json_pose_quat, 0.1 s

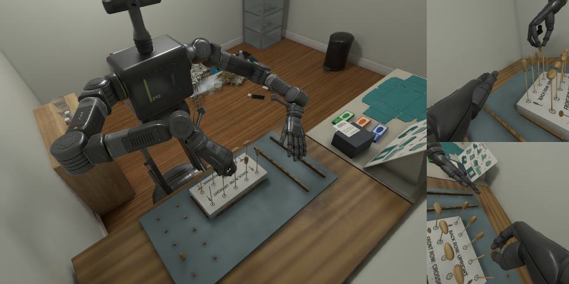R 513 -39 217, 2 0 -100, 84 54 2, 4, tips 15 37 124, 23 52 125, 7 60 125, -10 43 56, -22 42 51. L 519 241 115, 3 -55 -84, -81 47 -34, 29, tips 56 -104 74, 27 -143 97, 4 -153 102, -18 -145 97, -40 -123 85. Base. Camera 929 -308 878, -59 35 -72, 60 80 -10
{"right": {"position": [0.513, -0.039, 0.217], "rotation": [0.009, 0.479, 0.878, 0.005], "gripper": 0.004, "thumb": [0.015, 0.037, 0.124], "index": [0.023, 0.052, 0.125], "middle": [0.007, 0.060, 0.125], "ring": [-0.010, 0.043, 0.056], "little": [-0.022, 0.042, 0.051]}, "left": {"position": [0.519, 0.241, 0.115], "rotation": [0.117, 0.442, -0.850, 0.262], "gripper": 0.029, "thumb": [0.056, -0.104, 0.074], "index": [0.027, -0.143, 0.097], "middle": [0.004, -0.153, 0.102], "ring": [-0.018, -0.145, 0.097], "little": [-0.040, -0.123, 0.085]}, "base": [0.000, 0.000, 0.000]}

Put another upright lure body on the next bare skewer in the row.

{"right": {"position": [0.507, -0.037, 0.213], "rotation": [0.031, 0.479, 0.877, 0.003], "gripper": 0.000, "thumb": [0.014, 0.048, 0.120], "index": [0.023, 0.051, 0.124], "middle": [0.005, 0.050, 0.120], "little": [-0.021, 0.042, 0.051]}, "left": {"thumb": [0.056, -0.104, 0.075], "ring": [-0.018, -0.145, 0.098], "little": [-0.040, -0.123, 0.086]}}
